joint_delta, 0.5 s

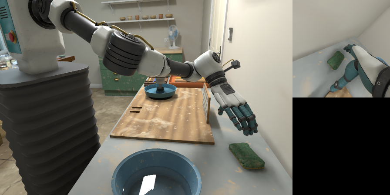R joints -13 67 79 30 -86 124, 257 -738 97, 8 -13 -99, -56 -83 6, 96, tips 15 -27 114, 21 121 115, 4 122 115, -12 122 112, -28 117 93. Torso joints 449. Base. Camera -348 -858 412, 72 60 -36, 62 -78 -5

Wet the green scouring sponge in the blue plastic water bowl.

R526503393545522567500t500500499i500499500m500500500l500501499 B500500500
